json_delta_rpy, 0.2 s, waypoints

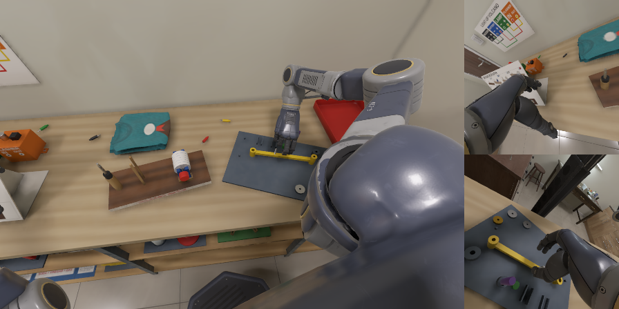R 369 -479 92, 0 0 -100, -71 70 0, 38, tips 15 20 125, 24 73 126, 6 74 126, -10 40 66, -21 39 59. L 572 264 259, 0 0 -100, -100 0 0, 96, tips 15 12 123, 21 -106 124, 4 -106 125, -13 -107 122, -28 -104 102. Base. Camera 95 -44 675, 49 -34 -80, -57 -82 0

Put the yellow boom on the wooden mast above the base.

{"right": {"position": {"x": 0.2, "y": -0.3, "z": -10.4}, "grip": 0.33, "thumb": {"thumb_x": 0.0, "thumb_y": 5.5, "thumb_z": -1.0}, "index": {"index_x": -1.0, "index_y": -3.0, "index_z": -0.5}, "middle": {"middle_x": 0.0, "middle_y": -3.0, "middle_z": -1.0}, "ring": {"ring_x": 0.0, "ring_y": 0.0, "ring_z": -1.0}, "little": {"little_x": 0.3, "little_y": 0.0, "little_z": 0.1}}, "left": {"position": {"x": -0.2, "y": -0.1, "z": 0.1}, "rotation": {"roll": -0.1, "pitch": 0.0, "yaw": 0.0}}}
